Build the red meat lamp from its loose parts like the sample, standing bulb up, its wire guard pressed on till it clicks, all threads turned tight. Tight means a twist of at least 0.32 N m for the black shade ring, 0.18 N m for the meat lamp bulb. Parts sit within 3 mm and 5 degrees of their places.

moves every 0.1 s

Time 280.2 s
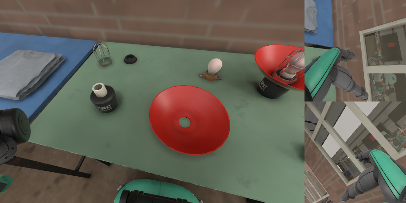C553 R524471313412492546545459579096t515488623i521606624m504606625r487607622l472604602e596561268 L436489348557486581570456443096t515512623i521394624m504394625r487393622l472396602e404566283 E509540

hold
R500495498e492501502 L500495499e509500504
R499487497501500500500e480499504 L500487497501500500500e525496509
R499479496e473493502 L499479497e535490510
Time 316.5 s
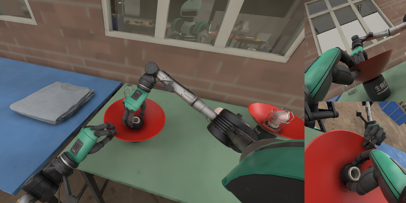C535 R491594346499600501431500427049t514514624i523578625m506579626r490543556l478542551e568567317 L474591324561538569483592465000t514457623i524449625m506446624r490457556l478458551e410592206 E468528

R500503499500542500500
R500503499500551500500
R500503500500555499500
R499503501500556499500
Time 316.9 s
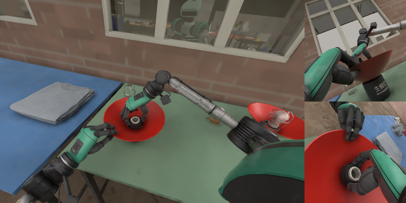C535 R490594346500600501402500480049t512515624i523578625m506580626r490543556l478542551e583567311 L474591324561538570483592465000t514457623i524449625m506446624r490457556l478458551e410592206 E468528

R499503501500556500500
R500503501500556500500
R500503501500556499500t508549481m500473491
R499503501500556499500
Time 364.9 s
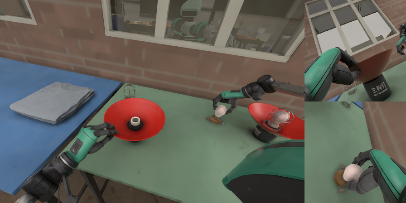C535 R604596380500600500423500563044t515517624i524576626m506576626r490541558l479540553e614527288 L474591324561538569483592465000t515457623i524448625m506446624r490457556l478458551e410592206 E468528

R500476499r499501498l500501499
R500482500
R500490500
Rt501532491r500501499l500501499
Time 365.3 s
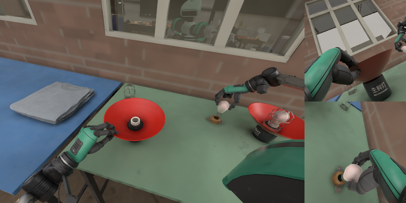C535 R604589380500600500423500563044t515517624i524576626m506576626r490542556l478541552e615525286 L474591324561538569483592465000t515457623i524448625m506446624r490457556l478458551e410592206 E468528

R499499500
hold
hold
R497496499500498500500
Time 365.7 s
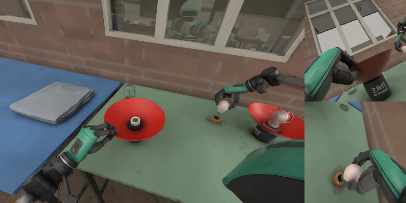C535 R603589380500600500422500563044t514517624i524576626m506576626r490543556l478542551e615525286 L474591324561538569483592465000t515457623i524448625m506446624r490457556l478458551e410592206 E468528

R493490498500494500500
R486484496500490500500
R479479494500487500500
R470474491499484500500
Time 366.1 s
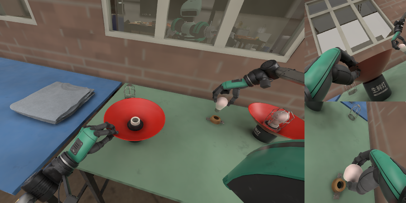C535 R598583378500600500415500552044t514517624i524576626m506576626r490543556l478542551e615525286 L474591324561538569483592465000t515457623i524448625m506446624r490457556l478458551e410592206 E468528

R462471490499481500500
R456473488499480500500
R452476487499481501500
R450479486499482501500
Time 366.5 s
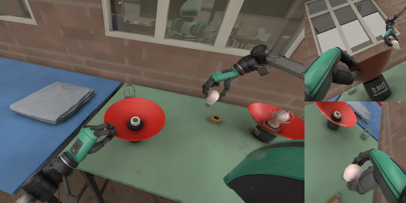C535 R576570372501600500402501522044t514517624i524576626m506576626r490543556l478542551e614526288 L474591324561538569483592465000t515457623i524448625m506446624r490457556l478458551e410592206 E468528

R448482485500483500500
R447485485500484500500
R447488485499484501500
R446491485499484501500
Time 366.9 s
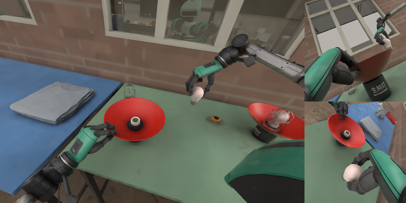C535 R556564366501600500400501500044t514517624i524576626m506576626r490543556l478542551e611530295 L474591324561538569483592465000t515457623i524448625m506446624r490457556l478458551e410592206 E468528

R446493485499484501500
R446495485499484501500
R445497485499484500500
R445499485500484500500
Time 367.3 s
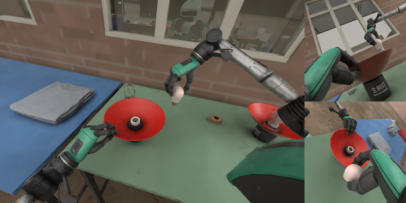C535 R532562360501600499403501476044t514517624i524576626m506576626r490543556l478542551e601539306 L474591324561538569483592465000t515457623i524448625m506446624r490457556l478458551e410592206 E468528

R445502484500483501500
R446505484500482501500
R447508485499480501500
R450511486499479500500
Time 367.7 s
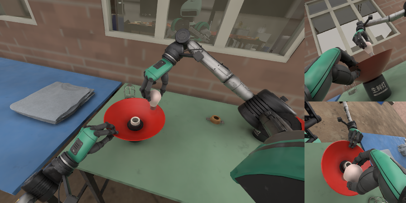C535 R506565352501600498416500446044t514517624i524576626m506576626r490543556l478542551e584547318 L474591324561538569483592465000t515457623i524448625m506446624r490457556l478458551e410592206 E468528

R455513487500479500500
R464513489500482501500
R473512492500485501500e472503508
R483509495500488500500
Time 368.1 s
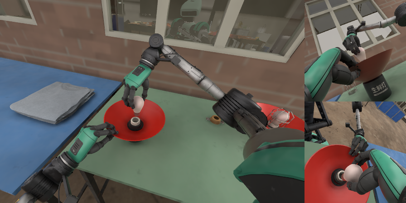C535 R492570348501600498431500428044t514517624i524576626m506576626r490543556l478542551e568551323 L474591324561538569483592465000t515457623i524448625m506446624r490457556l478458551e410592206 E468528

R490506497500492500500
R495503498500496501500
R499500499
hold
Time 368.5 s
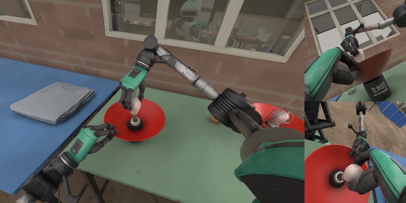C535 R489572347501600498437499423044t514517624i524576626m506576626r490543556l478542551e564552324 L474591324561538569483592465000t515457623i524448625m506446624r490457556l478458551e410592206 E468528

hold
R500500500
R501501499500500499500
R502502498
R503502498
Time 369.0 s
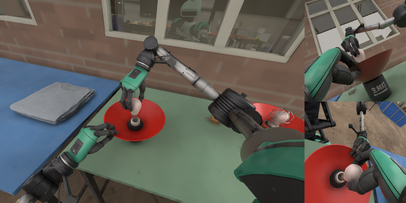C535 R490573347502600498437500423044t514517624i524576626m506576626r490543556l478542551e565552324 L474591324561538569483592465000t515457623i524448625m506446624r490457556l478458551e410592206 E468528

R503503498501500500500
R502504497
R502504498
R501503499
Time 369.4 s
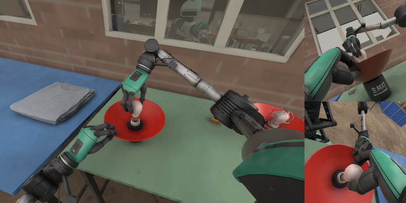C535 R491574346502600499437501423044t514517624i524576626m506576626r490543556l478542551e567553323 L474591324561538569483592465000t515457623i524448625m506446624r490457556l478458551e410592206 E468528

R500504500
R500505500
R500505500
R500504499
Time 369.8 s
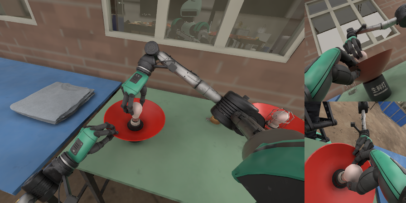C535 R491577346502600499437500423044t514517624i524576626m506576626r490543556l478542551e567554323 L474591324561538569483592465000t515457623i524448625m506446624r490457556l478458551e410592206 E468528

R500505499
R500505500
R500504500
R501504500
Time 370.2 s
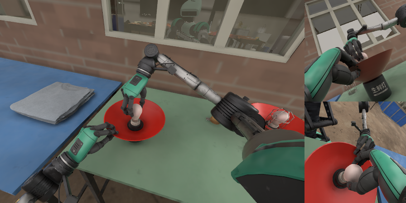C535 R491578346502600499437500423044t514517624i524576626m506576626r490543556l478542551e567554323 L474591324561538569483592465000t515457623i524448625m506446624r490457556l478458551e410592206 E468528

R500500500
R500499500
hold
hold
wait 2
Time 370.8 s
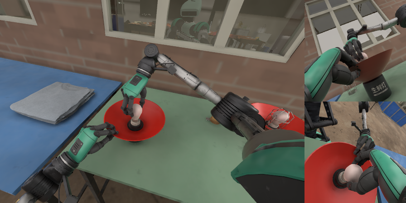C535 R491578346502600499437500423044t514517624i524576626m506576626r490543556l478542551e567554323 L474591324561538569483592465000t515457623i524448625m506446624r490457556l478458551e410592206 E468528

R500500500500513500500
R500501500500529499500
R501501500500542499500
R501502500501551500500
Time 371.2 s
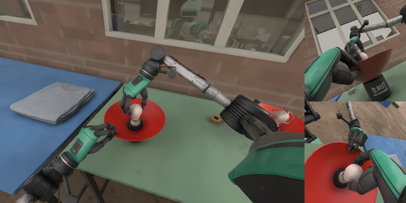C535 R491578346502600498412501452044t514517624i524576626m506576626r490543556l478542551e576555320 L474591324561538569483592465000t515457623i524448625m506446624r490457556l478458551e410592206 E468528

R501502500501555500500
R501502500501555500500t504532491m500483495r500501500
R501502501500554499500
R502502500500554499500
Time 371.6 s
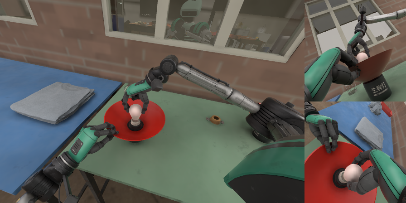C535 R491578346500600498405501531044t514517624i524576626m506576626r490543556l478542551e590550313 L474591324561538569483592465000t515457623i524448625m506446624r490457556l478458551e410592206 E468528

R502502500501555499500e500498501
R501503500501555499500
R501503500501556499500
R501502500500554498500
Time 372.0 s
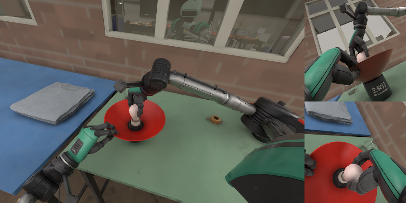C535 R491579346498600499458500591044t515517624i524576626m507576626r490543556l478542551e585553316 L474591324561538569483592465000t515457623i524448625m506446624r490457556l478458551e410592206 E468528

R501502500500535498500
R501502500501514499500
R502502500500503499500
hold
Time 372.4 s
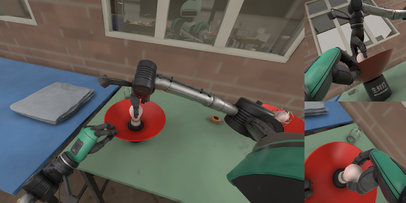C535 R491579346497600500489500599044t515517624i524576625m507576626r490543556l478542551e577555319 L474591324561538569483592465000t515457623i524448625m506445624r490457556l478458551e410592206 E468528

R501502500t501526494i498487498m500487497
R501501500t500510499i499495499m500495499
Rt500499500i500501500m500501500
R501500500t500499500i500501500m500501500
R501500500500499499500t500499500i500502500m500502500e501496501
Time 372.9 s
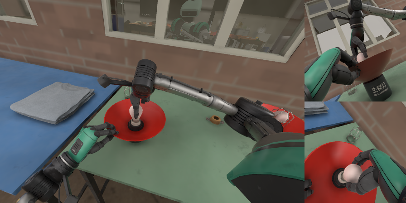C535 R491579346498600500489500599048t516514625i524577625m507577626r490543556l478542551e577555319 L474591324561538569483592465000t515457623i524448625m506445624r490457556l478458551e410592206 E468528

R500498500500490500500t500499500i500502500m500502500
R500497500500479500500t499495500i500505500m500505500r500499501l500500501 L500499500
R500497500499465500500t499490500i500509500m500509500r500498503l500499504
R500498500499454500500t499489500i500511500m500512500r500497504l500499503
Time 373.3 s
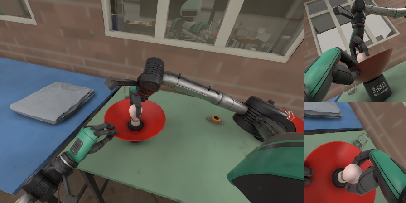C535 R491578346500600499459501591059t515509625i524583626m507583626r490542557l478541552e584552317 L474591324561538569483592465000t515457623i524449625m506446624r490457556l478458551e410592206 E468528

R500499500500450501500t500493500m500508500r500499506l501498505
R500499500500449502500r500499505l500500503
R500499500500448502500r500499503l500500503
R500498501500448501500t500501500r500500502l500500502
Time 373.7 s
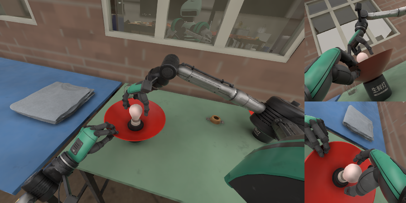C535 R491577346500600499407501537074t515502625i524591626m507591626r490540563l478540557e591549313 L474591324561538569483592465000t515457623i524449625m506446624r490457556l478458551e410592206 E468528

R500499501499448501500t500501500r500500502
R499499500499448501500e472509514
R499499500500448501500l501500501
R499500500500449501500r500500501
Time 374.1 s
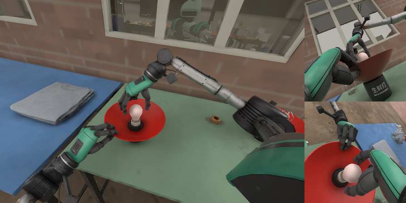C535 R491578347500600500408500461073t515503625i524591626m507591626r490540565l478540559e580553318 L474591324561538569483592465000t515457623i524449625m506446624r490457556l478458551e410592206 E468528

R499501499499458500500l501499501
R500501499499469500500
R500500499500483499500
hold
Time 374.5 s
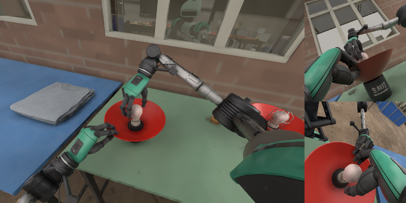C535 R491578346500600500436500423073t515503625i524591626m507591626r490540566l479539560e568555323 L474591324561538569483592465000t515457623i524449625m506446624r490457556l478458551e410592206 E468528

hold
R500500500500500500500
R500500500
hold
Rt500501500i500498500m500498500
R501501499t500507500i500493500m500492500
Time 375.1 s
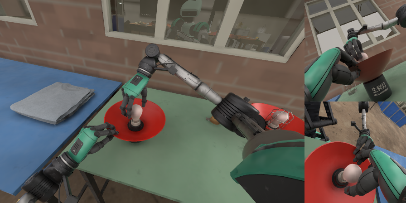C535 R491578346500600500437500423072t515503625i524590626m507590626r490540566l479539560e568555323 L474591324561538569483592465000t515457623i524449625m506446624r490457556l478458551e410592206 E468528

R501502499t500511500i500489500m500488500
Rt500510500i500489500m500488500
Rt500510500i500488500m500487500
Rt500510500i500488500m500498500
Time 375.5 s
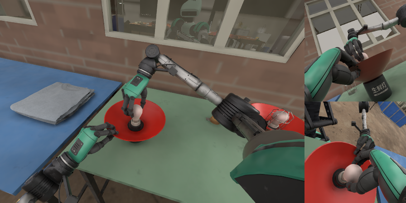C535 R491579346500600500437500423048t515515625i524577626m507578626r490540566l479539560e568555323 L474591324561538569483592465000t515457623i524449625m506446624r490457556l478458551e410592206 E468528

R501500500500502500500t500510500i499500500m499501499
R501500500500513500500t500508499i499495499m499493498r500500499l500500499
R500501500501526500500t502519496i498488497m499485496r500500497l500500498
R500501500501539500500t503529492i498482496m500480494l500500497e537495488
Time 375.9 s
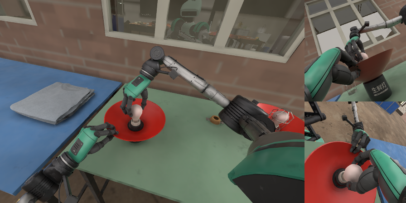C535 R491579346500600500418501443044t515517625i524576625m506577626r490540564l479539558e573555321 L474591324561538569483592465000t515457623i524449625m506446624r490457556l478458551e410592206 E468528

R501501500500550500500r500500497
R501501500500555500500t502531491i498482496m499480494r500500497l501501497
R501501500501556500500r500500497
R501501500501555500500r500500497l501501498
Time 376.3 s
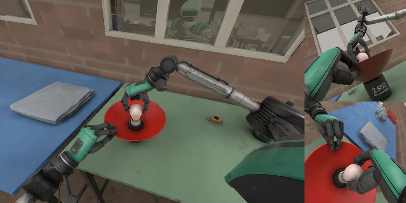C535 R491578346501600500402501520043t515517624i524575625m506576625r490540561l479540555e590550314 L474591324561538569483592465000t515457623i524449625m506446624r490457556l478458551e410592206 E468528

R501501500500554500500r500500497l500500498
R501501500500554499500
R501501500501555499500r500501498l500500498
R500501500501555499500
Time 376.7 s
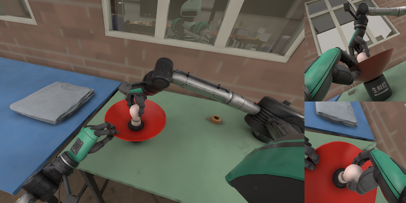C535 R491579346500600500447500585043t515517624i524575625m506576625r491540558l479540552e589550314 L474591324562538569483592465000t515457623i524449625m506445624r490457556l478458551e410592206 E468528

R500501499501554499500e459514518
R500501499501537499500t502532491m500482494r499501499l500501499
R500501499500515499500
hold
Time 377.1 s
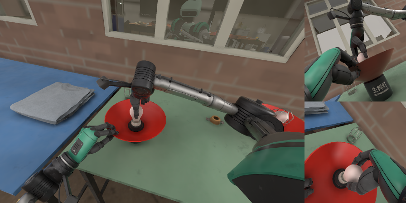C535 R491579346499600500488500599043t515516624i524574625m506576625r490541557l479541551e577555319 L474591324562538569483592465000t515457623i524449625m506446624r490457556l478458551e410592206 E468528

Rm500482495r500501499l500501499
Rt502528493i498486497m500484496
R500500499t501512498i499494499m500493498
Rt500499500i500501500m499500500r500499501l500499501
R500499500t500499500i500501500m500501500
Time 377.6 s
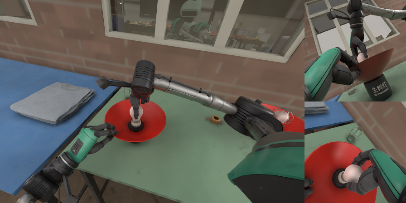C535 R491579346500600500488500599046t515515624i524575625m506577626r490542556l478542551e577555320 L474591324562538569483592465000t515457623i524449625m506446624r490457556l478458551e410592206 E468528

R500498500500499499500t500499500i500501500m500501500
R500497500500491500500t500499500i500502500m500502500
R500497500500480500500t500496500i500504500m500504500
R501498500499467500500t500491500i500510500m500509500r500500503l500500502
